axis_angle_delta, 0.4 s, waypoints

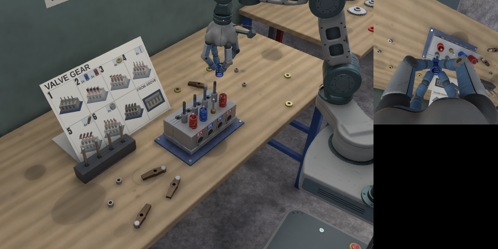R 542 36 257, 1 0 -100, 53 85 0, 23, tips 0 -21 157, 22 0 157, 0 21 157, -21 0 157. Base. Camera -34 1019 996, 44 -60 -67, -81 -58 -1

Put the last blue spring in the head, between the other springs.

position: -2.1 5.9 -2.8; rotation: 0.29 0.88 0.38 0.3; gripper: 0.9; thumb: 0.0 0.9 -0.4; index: -1.5 0.0 -0.7; middle: 0.0 -1.4 -0.7; ring: 1.5 0.0 -0.7
